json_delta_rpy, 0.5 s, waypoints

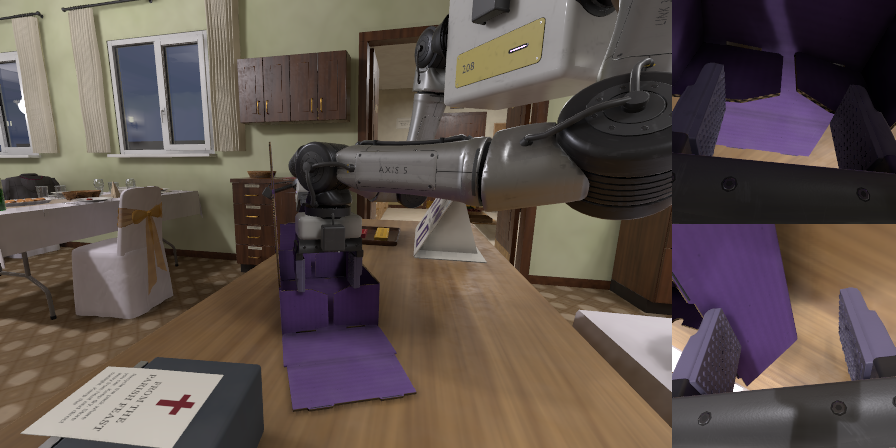R 404 -239 112, 8 44 -89, -15 -88 -45, 70. L 460 72 84, 1 0 -100, -99 13 -1, 74. Base. Camera 614 524 262, -34 -92 -18, -94 35 0

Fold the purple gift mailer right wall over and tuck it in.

{"right": {"position": {"x": 12.7, "y": 84.5, "z": -10.0}, "rotation": {"roll": 0.2, "pitch": -0.1, "yaw": -0.1}, "grip": 0.82}, "left": {"position": {"x": -3.5, "y": 1.2, "z": -10.0}, "rotation": {"roll": 0.2, "pitch": 0.6, "yaw": 0.1}, "grip": 0.80}, "base": {"forward": -0.3, "left": 0.2, "turn_left": 0.0}}
